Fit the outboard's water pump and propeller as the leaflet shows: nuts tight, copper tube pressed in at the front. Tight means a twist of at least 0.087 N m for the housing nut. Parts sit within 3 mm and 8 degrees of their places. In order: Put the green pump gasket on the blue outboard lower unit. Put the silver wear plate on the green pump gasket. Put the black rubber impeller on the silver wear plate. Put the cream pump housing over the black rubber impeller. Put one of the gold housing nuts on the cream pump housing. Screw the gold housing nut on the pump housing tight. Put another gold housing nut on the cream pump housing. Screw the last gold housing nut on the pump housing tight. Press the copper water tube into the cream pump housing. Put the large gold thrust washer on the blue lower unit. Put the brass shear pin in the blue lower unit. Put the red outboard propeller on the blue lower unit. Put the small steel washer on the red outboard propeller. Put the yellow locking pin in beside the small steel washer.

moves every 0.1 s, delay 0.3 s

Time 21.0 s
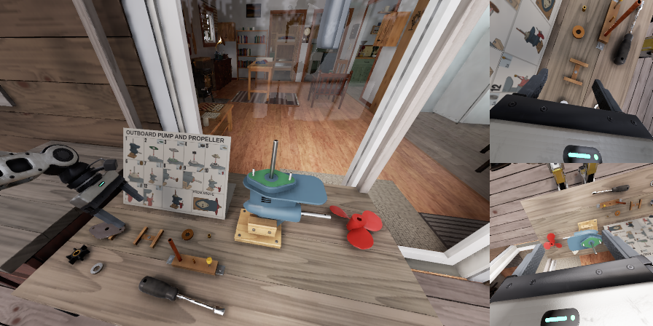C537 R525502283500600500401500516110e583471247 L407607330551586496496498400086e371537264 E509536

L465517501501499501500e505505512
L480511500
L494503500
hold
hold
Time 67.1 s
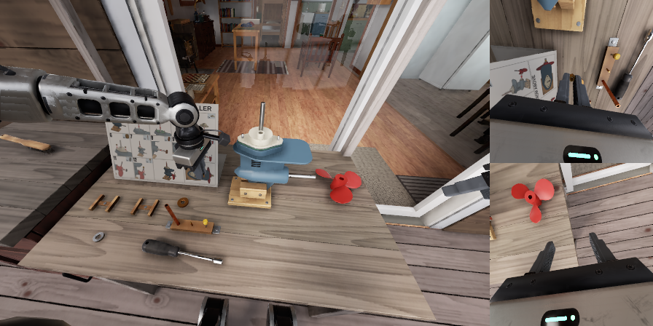C545 R613573302503594534600500492066e625542216 L463595336500600501470501405009e403520302 E505545

L530471524501535501500
L530473520501535501500
L529476516501535500500
L529478512501535500500
L529479508501535501500
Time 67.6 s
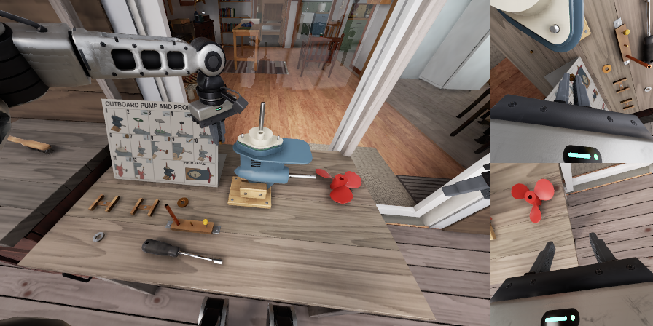C545 R613573302503594534600500492066e625542216 L478575351500600503420502440009e420514308 E505545

L529481504501535501500e530493501
L529482500501535501500
L528484496501535501500
L526486492500535501500
L525487488500535501500
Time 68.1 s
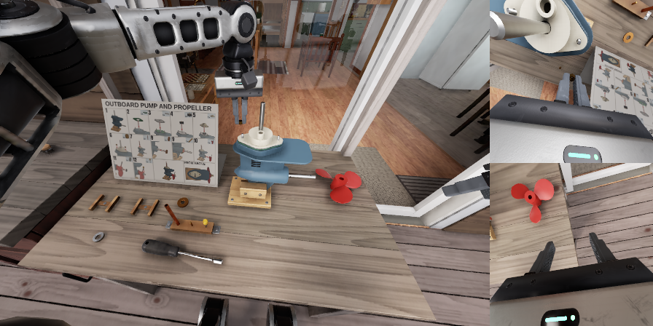C545 R613573302503594534600500492066e625542216 L494563357501600503400501501009e437512311 E505545

L525489484500535501500
L524492480500535501500e515495497
L522496477499534501500e512495497
L519501475499531501500
L516507476499527501500
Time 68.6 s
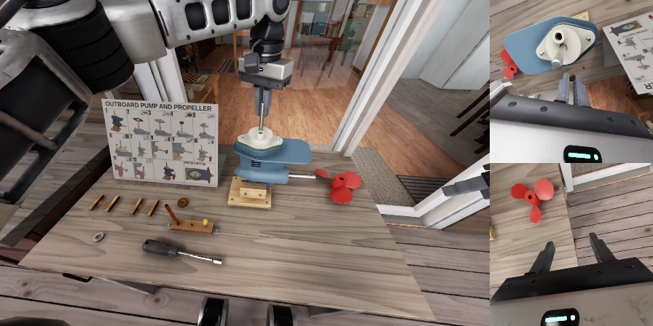C545 R613573302503594534600500492066e625542216 L509555352502600503422500562009e449510310 E505545

L511515483499519501500
L506519491499510500500
L502514497499504500500
hold
hold
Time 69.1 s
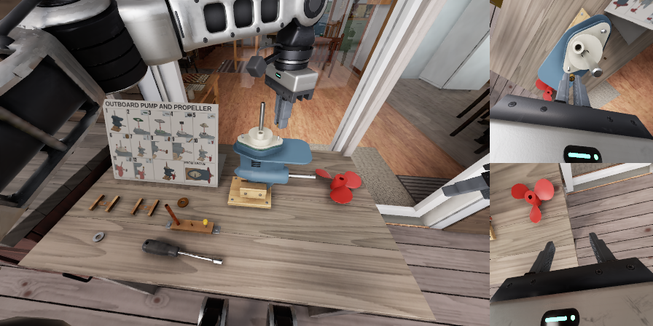C545 R613573302503594534600500492066e625542216 L518557340500600501464500593009e453511309 E505545

hold
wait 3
L500503500501499500500
L499506500
L499507500
L500507500
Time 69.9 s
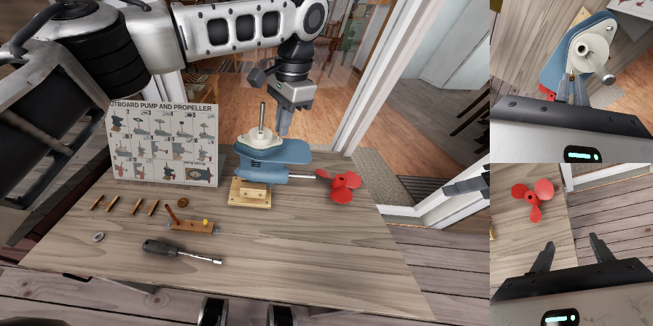C545 R613573302503594534600500492066e625542216 L519561339500600500467500594009e453512310 E505545

L501507500
L500507500
hold
hold
hold
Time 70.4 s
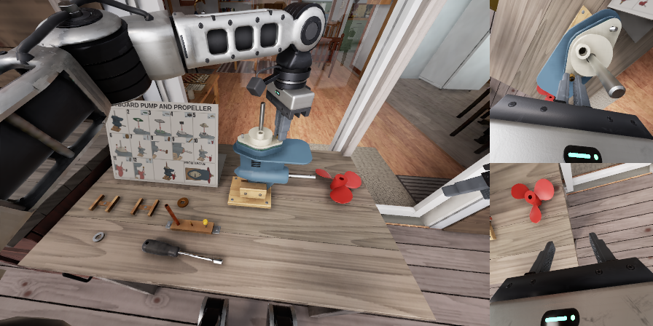C545 R613573302503594534600500492066e625542216 L519564339500600501467500594009e452514311 E505545

L500505499500520500500e498501500
L500505498500540500500e499502501
L500505498500548501500e499504501
L500504498500549501500e499506501
L499504498499549501500e499506501
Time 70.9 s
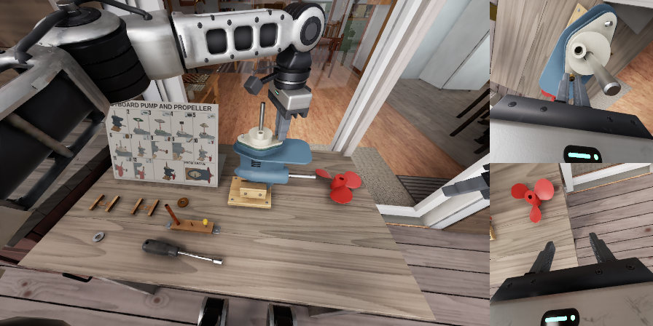C545 R613573302503594534600500492066e625542216 L519564339501600501486499599009e452514311 E505545

L499504498499541501510e499505501
L499504500500505501507e499501500
L500503501500466501500e502499499
L501499502500447500500
L501499502500443500500e501495498
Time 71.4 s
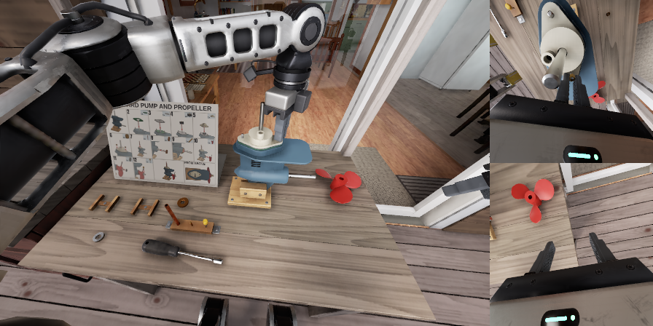C545 R613573302503594534600500492066e625542216 L518565338500600500559500581020e452516311 E505545

L500500502500443500500
L499500501500450500484
L500500500500490500500
L500500499500533500500e498501500
L500500498500554500500
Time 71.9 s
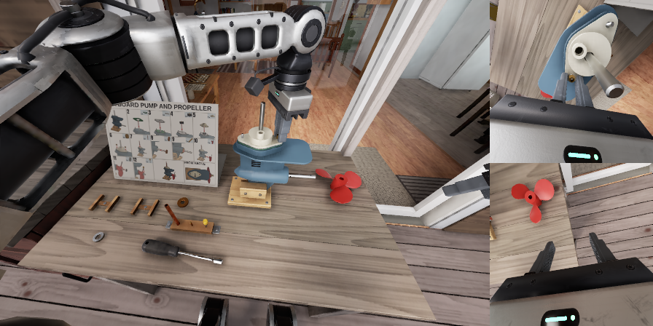C545 R613573302503594534600500492066e625542216 L519565339500600500467500594010e453514310 E505545

L500500498500558500500
L499500498500558500500e498503501
L499500498500549500510
L499500500500509500507
L500500501500467500500
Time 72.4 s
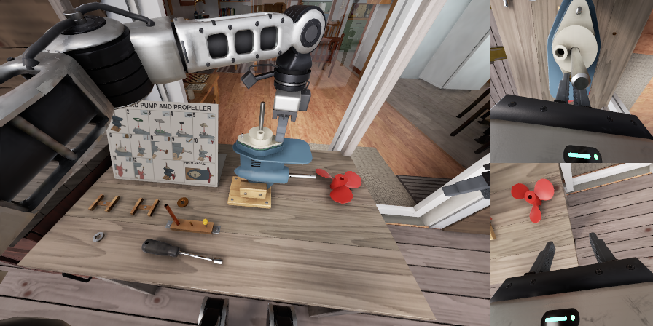C545 R613573302503594534600500492066e625542216 L519565339500600500533500594009e452516311 E505545

L501500502500447500500e503495499
L501500502500443500500
L500499502500442500500e501493498
L499500501500450500484
L500500500500490500500
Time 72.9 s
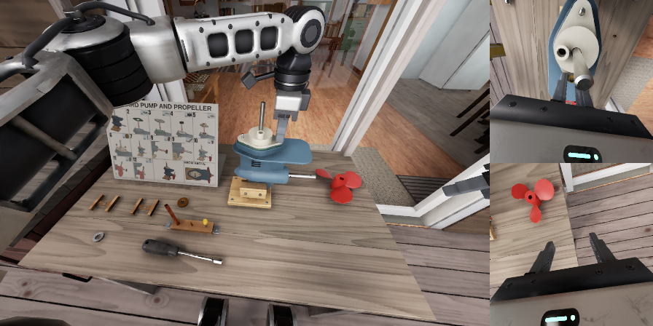C545 R613573302503594534600500492066e625542216 L518565339500600500508500600016e452515311 E505545

L500500499500533500500
L500500498500554500500e499503501
L500500498500557500500
L499500498500557500500
L499500498500550500510e498502501
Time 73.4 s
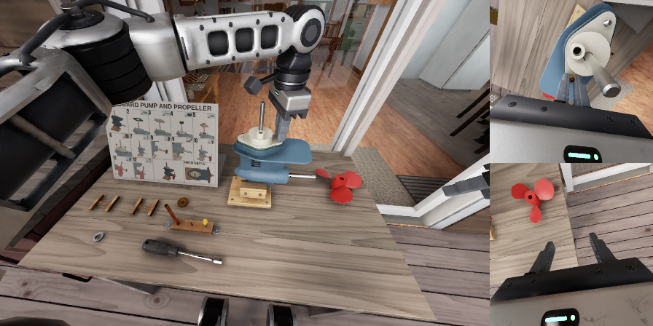C545 R613573302503594534600500492066e625542216 L518565339500600500480500598009e453514311 E505545

L500500499500510500507
L501500501500467500500
L501500502500446500500
L500500502500443500500e501494498
L500500502500443500500
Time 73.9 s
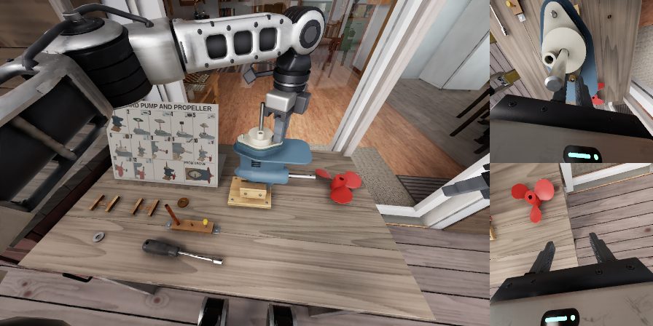C545 R613573302503594534600500492066e625542216 L518565339500600500548500588016e452516311 E505545

L500500502500450500484
L500500501500490500500
L500500499500533500500e500502501
L500500498500553500500
L499500498500557500500e498502501
